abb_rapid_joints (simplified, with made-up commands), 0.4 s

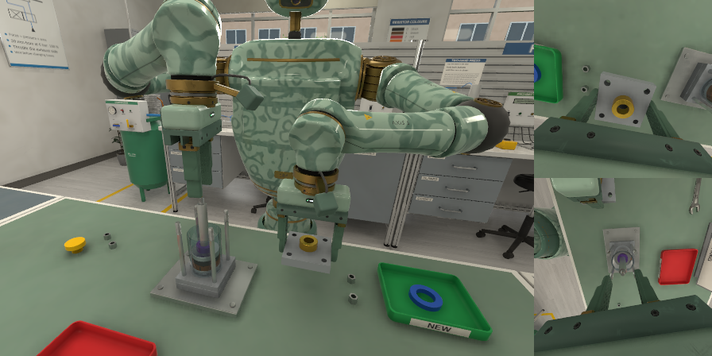R joints 96 18 -78 82 130 -127 9, 537 -72 201, 0 -1 -100, 99 16 0, 40. L joints 83 27 -83 97 112 -111 104, 491 104 77, 0 0 -100, -1 -100 0, 80. Torso joints 289. Base. Camera 858 111 351, -91 -21 -37, -24 97 2
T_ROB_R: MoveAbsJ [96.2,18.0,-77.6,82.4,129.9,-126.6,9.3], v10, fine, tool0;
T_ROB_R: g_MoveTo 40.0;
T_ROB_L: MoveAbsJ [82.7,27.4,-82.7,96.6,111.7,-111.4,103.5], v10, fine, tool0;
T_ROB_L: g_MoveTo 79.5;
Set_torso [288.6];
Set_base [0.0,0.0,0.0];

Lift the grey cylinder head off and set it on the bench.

T_ROB_R: MoveAbsJ [96.1,18.1,-77.5,82.7,129.6,-126.3,9.3], v10, fine, tool0;
T_ROB_L: MoveAbsJ [80.8,27.1,-82.8,95.9,108.9,-109.9,102.4], v40, fine, tool0;
T_ROB_L: g_MoveTo 69.5;
Set_base [0.1,0.0,0.0];
